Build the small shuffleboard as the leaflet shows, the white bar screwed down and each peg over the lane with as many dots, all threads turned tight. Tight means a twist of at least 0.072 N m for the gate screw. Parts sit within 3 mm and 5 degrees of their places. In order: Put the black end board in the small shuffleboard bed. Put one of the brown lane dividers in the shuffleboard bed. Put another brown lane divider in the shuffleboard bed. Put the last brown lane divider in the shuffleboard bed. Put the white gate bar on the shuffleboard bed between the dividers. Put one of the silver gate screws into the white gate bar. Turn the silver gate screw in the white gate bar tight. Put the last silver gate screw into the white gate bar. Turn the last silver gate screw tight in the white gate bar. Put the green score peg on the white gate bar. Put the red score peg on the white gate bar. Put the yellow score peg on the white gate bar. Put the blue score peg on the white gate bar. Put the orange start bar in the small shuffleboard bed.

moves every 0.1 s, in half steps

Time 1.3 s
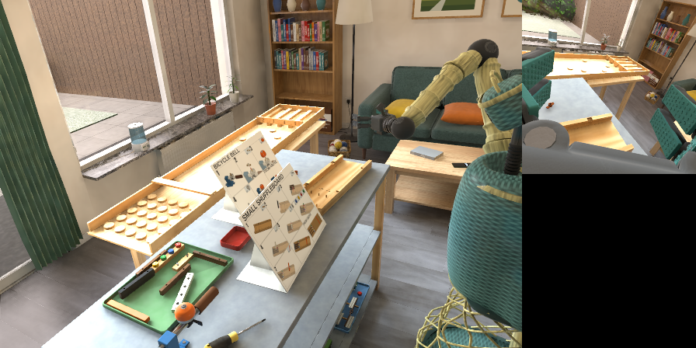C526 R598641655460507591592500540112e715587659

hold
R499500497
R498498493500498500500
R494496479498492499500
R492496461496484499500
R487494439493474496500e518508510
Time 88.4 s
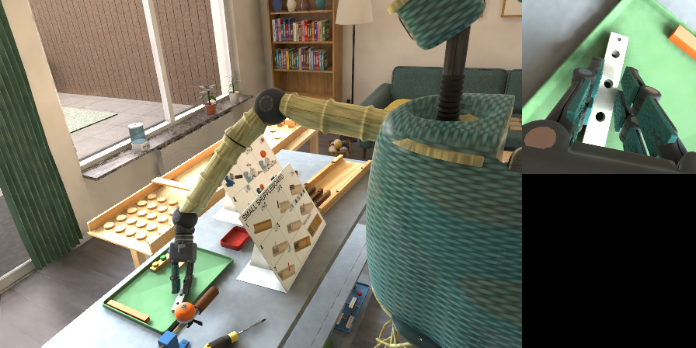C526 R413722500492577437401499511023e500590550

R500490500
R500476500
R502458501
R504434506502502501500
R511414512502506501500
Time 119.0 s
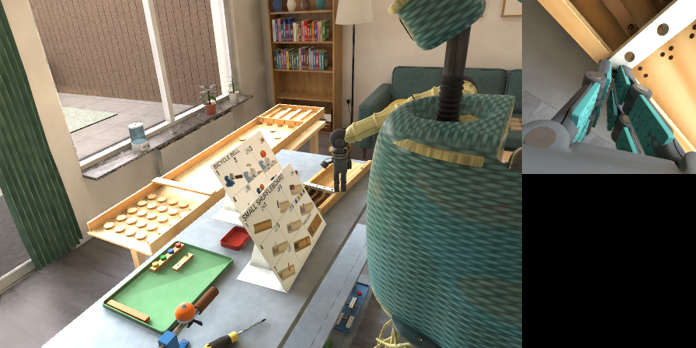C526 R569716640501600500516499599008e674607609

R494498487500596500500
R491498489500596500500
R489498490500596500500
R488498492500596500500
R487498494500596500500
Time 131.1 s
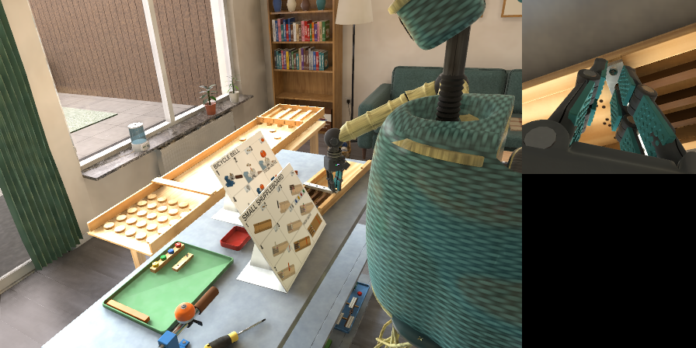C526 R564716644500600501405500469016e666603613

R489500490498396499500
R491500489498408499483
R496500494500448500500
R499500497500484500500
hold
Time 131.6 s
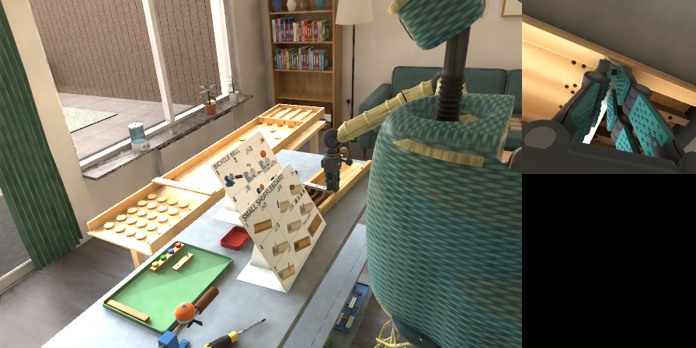C526 R561716642500600500450500414008e664602614

R500500500500514500500
R505500504500554500500
R508500507500590500500
R511500506501602498500
R513500504501600498500
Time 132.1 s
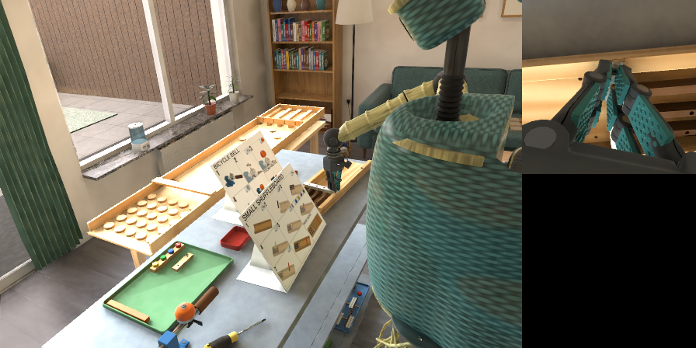C526 R563716644500600500411500455007e665602613

R513500500503600499500
R513500498503602499500e515514494
R512500496501602498500e515514494
R513500494500600500500
R511500491501600498500
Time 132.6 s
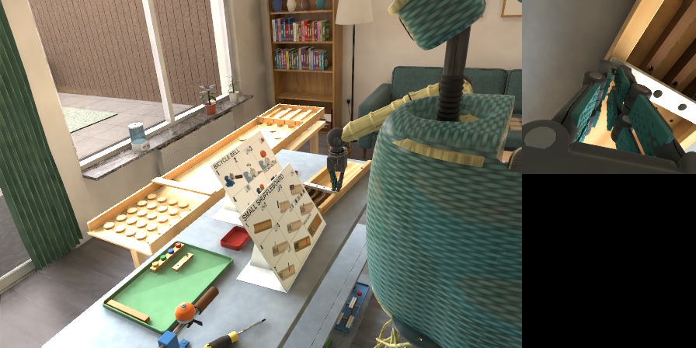C526 R567716644500600501412500548007e671606611

R510500489499600497500
R506500487501600498500
R505500485500598500500
R503500486500598500500
R499498485498596499500
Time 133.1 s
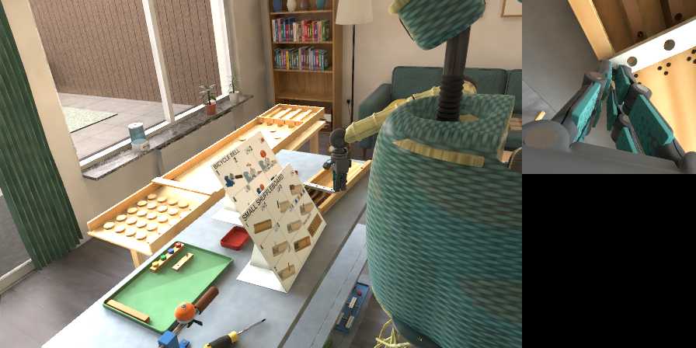C526 R569716641500600501488499599007e673607610

R497498484498596499500
R494498485500596500500
R492498487500596500500
R491498489500596500500
R489498490500598500500
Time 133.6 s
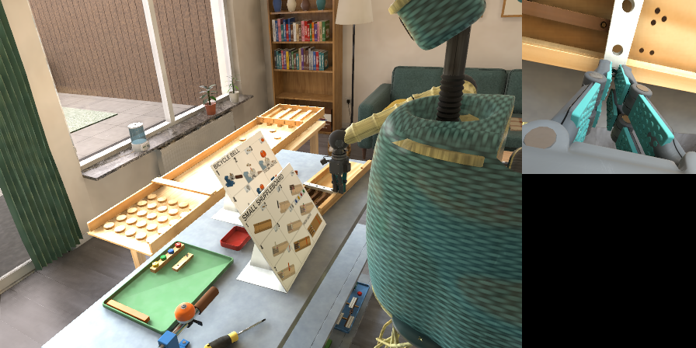C526 R568716637500600500572500569007e673607610

R488498492500596500500
R487498494500596500500
R487498496500596500500
R485498499500598500500
R485498501500600500500
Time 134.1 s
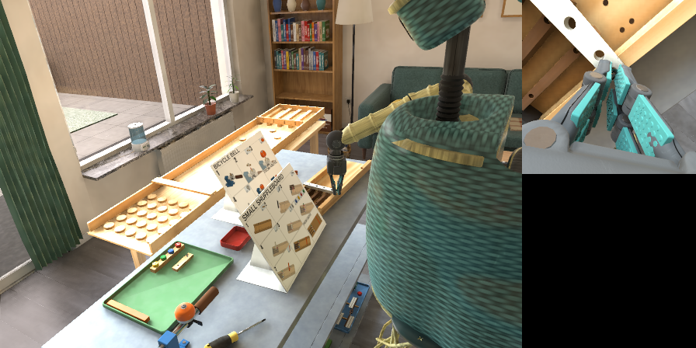C526 R564716636500600500599500483007e669605612

R486498504501600498500e485498508
R487498506501602498500
R490498509502602501500
R492498510502600501500
R495498509501588498500
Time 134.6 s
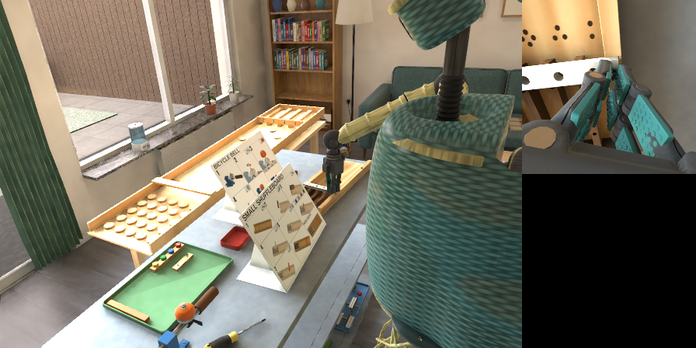C526 R561716639499600500542500409007e666604613

R496498505501550498500
hold
R501498498502502501500
hold
hold
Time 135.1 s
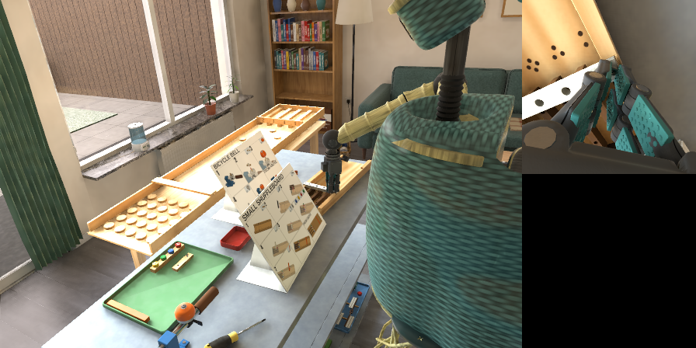C526 R561716639499600500521500402007e665604613

R499498497500500500510
R499498497500500500509
hold
R500500500
R501500498500488500500
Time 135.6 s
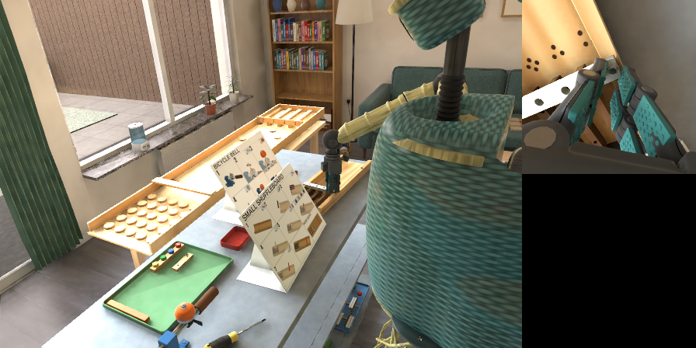C526 R561716639499600500521500402016e665604613

R503498492500448500500
R504498487500414500500
R506498487499402502500
R510498489497398501500
R511498491500400500500
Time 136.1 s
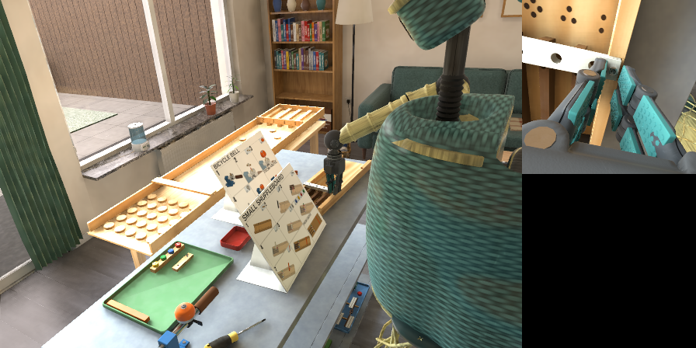C526 R563715637499600499582500443017e668604612

R511498493500400500500
R512498496500400500500
R513500498500402500500
R513500500500404500500
R511500504499404502500
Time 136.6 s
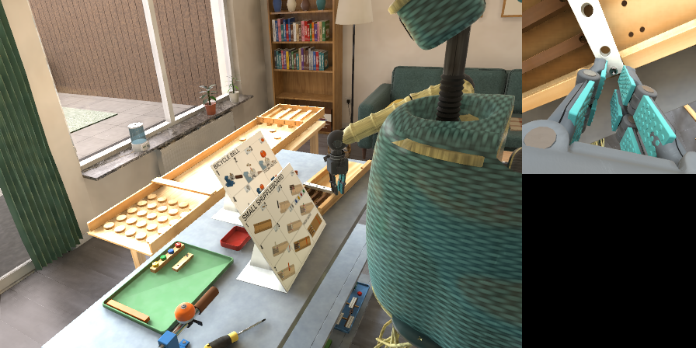C526 R566715636500600500594500533017e671606611

R511498506497402501500
R510498508500404500500
R508500509500404500500
R505500510500402500500
R503498511500404500500
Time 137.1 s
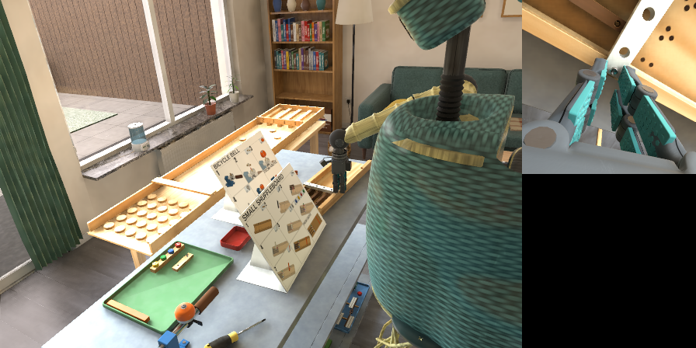C526 R569715639500600500530500595017e673607610

R500500513500404500500
R498500512500404500500
R497500509499402502500e497502503
R492500510499400502500e492500504
R492500510500402500500e487494506
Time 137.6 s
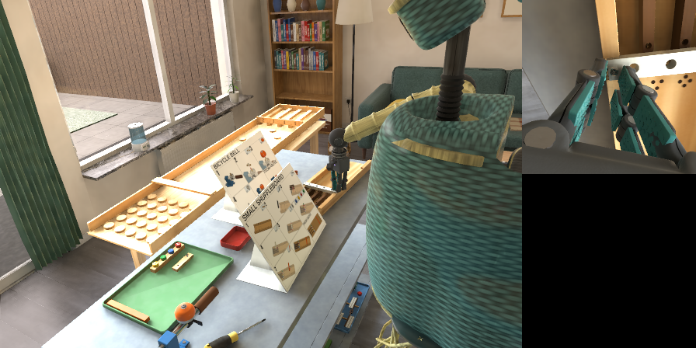C526 R568716642500600500441500581017e672606610

R489500509500400500500e485494508
R487500506500398500500e483490507
R487500502500398500500e485492508
R485500499500400500500e483492507
R486500497500398500500
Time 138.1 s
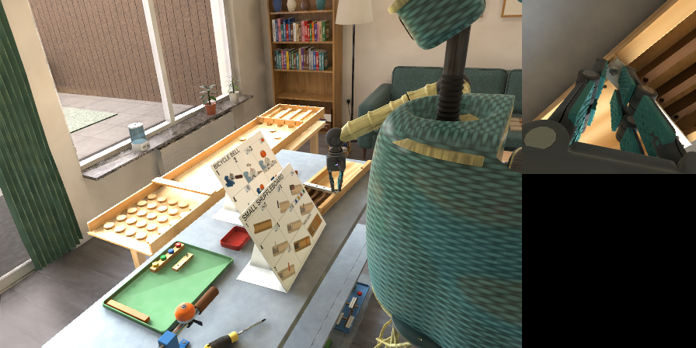C526 R565716644500600500400500497016e668604612

R487500496500398500500
R488500492499398502500
R489500490499398502500
R491500490500408500483
R494500494500446500500
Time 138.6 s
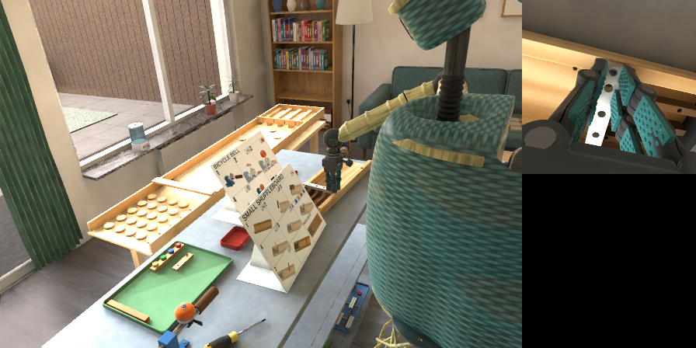C526 R562716642499600501443500418012e665602613

hold
hold
R500498500500514500500
R503498505501554498500
R508498509501590498500
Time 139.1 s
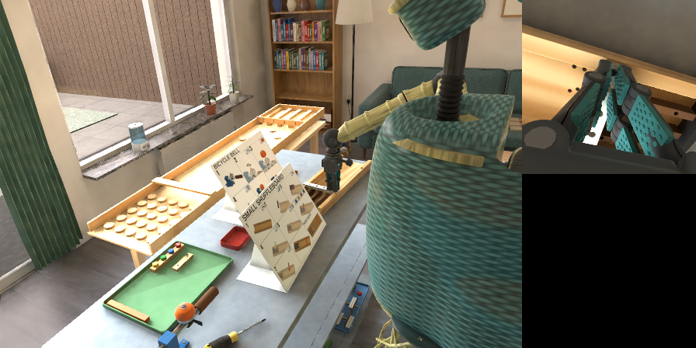C526 R562716643500600500435500424007e665602613

R510498508500602500500
R511498504503602499500
R512498502503602499500
R513498500501602498500
R513498498501602498500
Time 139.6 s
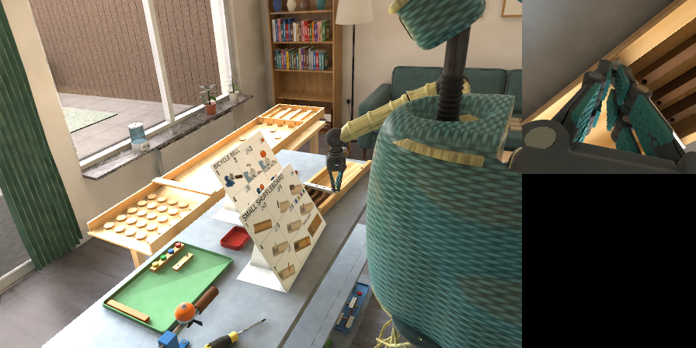C526 R565716644500600500400500502007e668604612

R513498494501602498500
R511498491501600498500
R510498491501600498500
R508498488500600500500
R504498487500598500500
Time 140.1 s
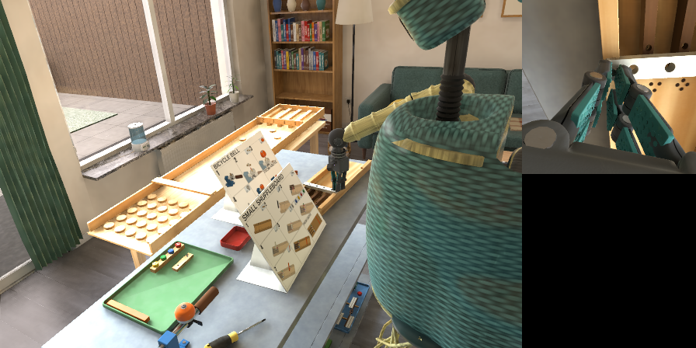C526 R568716642500600501453500588007e672606610

R503498484499598497500
R501498485498596499500
R499498485500596500500
R497498484500596500500
R494498485500596500500
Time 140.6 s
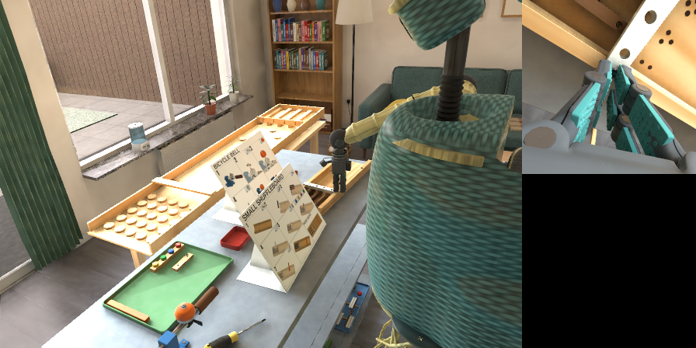C526 R568716639500600500542500591007e673607610

R492498487498598499500e494502504
R489498488498596499500e494502504
R489498490500596500500
R488498492500596500500
R487498496500596500500
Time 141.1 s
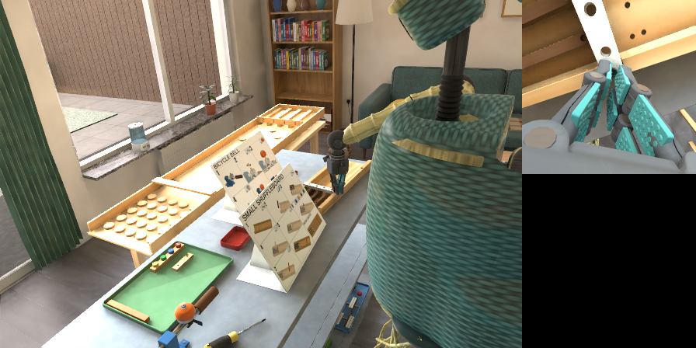C526 R566716637500600500598500521007e671606611

R486498497500598500500
R485498499500600500500
R487498502501602498500
R488498504501602498500
R489498507500600500500
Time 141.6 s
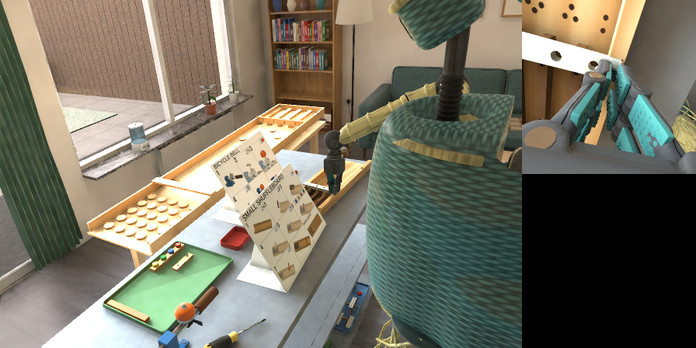C526 R562716637500600500573500432007e667604613

R492498510502602501500
R493498508503590499500
R496498505501550498500
R498498499500514500500
hold
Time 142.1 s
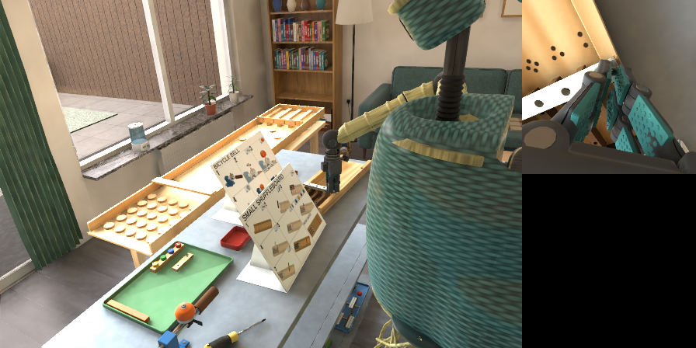C526 R561716639500600500521500402007e665603613

hold
R499498497500500500510
R499498497500500500509
hold
hold
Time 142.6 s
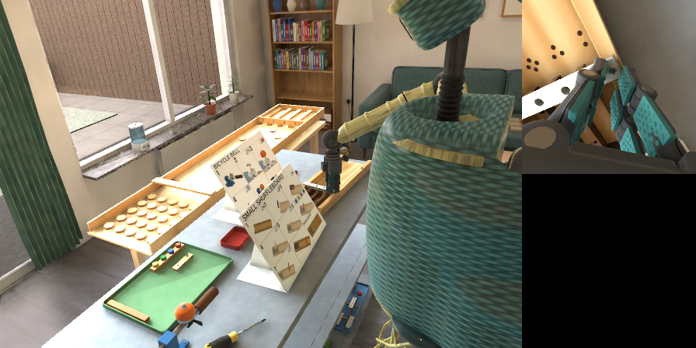C526 R561716639500600500521500402017e665603613

R501500498500486500500
R503498492500448500500
R504498489500414500500
R506498487499402502500
R510498489499400502500
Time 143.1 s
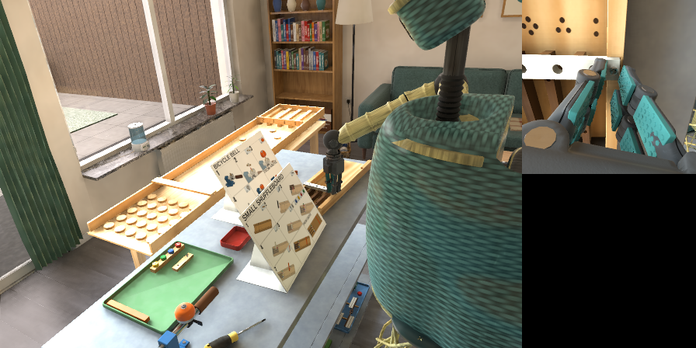C526 R562715638500600500569500428017e667604613

R511498491500400500500
R513498494500398500500
R512500496500400500500
R513500498500402500500
R513498500498402499500
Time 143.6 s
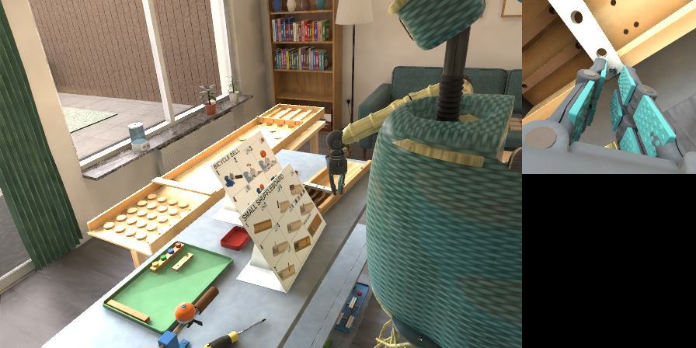C526 R565716636500600500600500506017e671605611

R512498502497404501500
R511500506499404502500
R510500508500404500500e511510497
R508498509500402500500
R505500510500404500500
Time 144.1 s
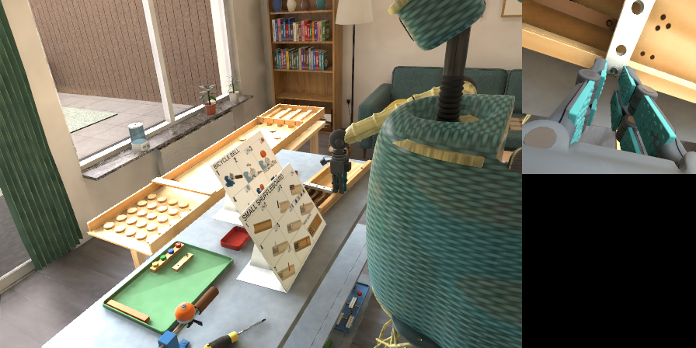C526 R569715638500600500547500588017e674608610

R503500511500404500500
R500500513499402502500
R498500512499404502500
R496500511500402500500
R492500510500402500500
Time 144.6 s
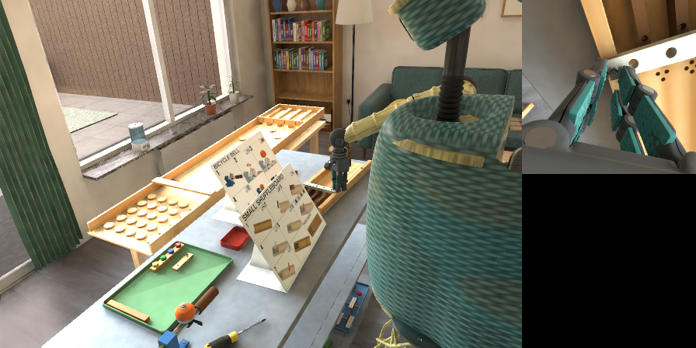C526 R569716642500600500458500591017e673607610

R489500509500400500500
R489500507500398500500
R488500504500398500500
R487500502500398500500
R485500501500400500500
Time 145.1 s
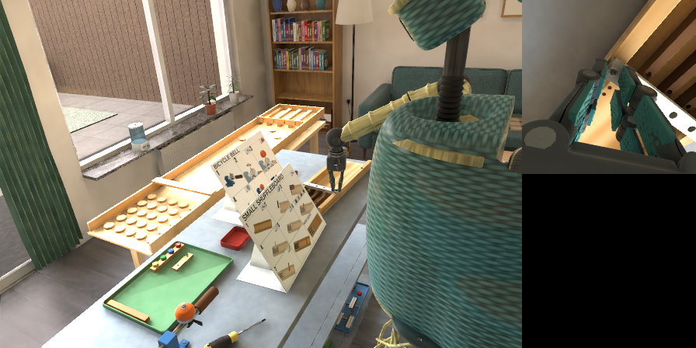C526 R566716644500600500401500516017e668604612

R485500499499400502500e490500505
R487500496499398502500
R490500492500398500500
R489500490500396500500
R489500490500408500483
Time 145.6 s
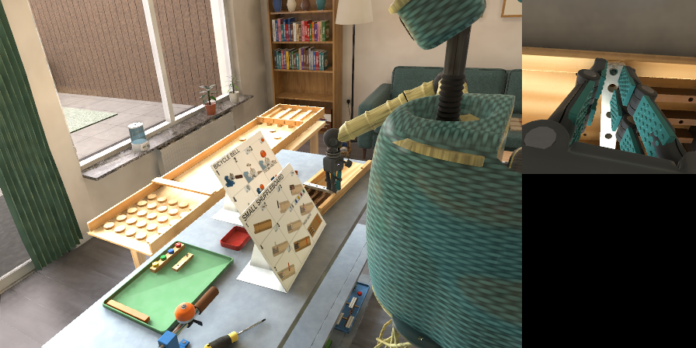C526 R562716643500600500431500427016e665602613

R494500492500448500500
hold
hold
R502498501500514500500
R505498504500554500500
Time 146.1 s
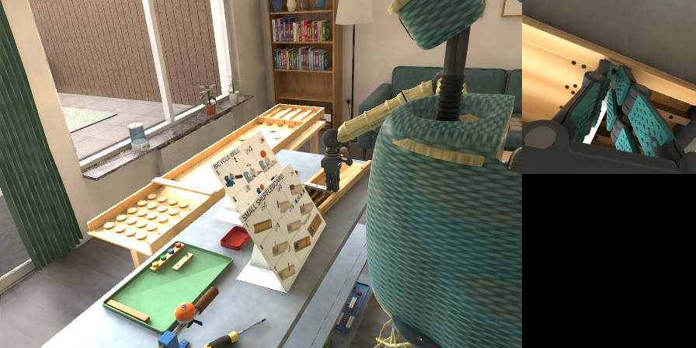C526 R561716642500600500446500416007e664602614

R508498507500590500500
R511498506501602498500
R513498504501602498500
R512498502501600498500
R513498498501600498500
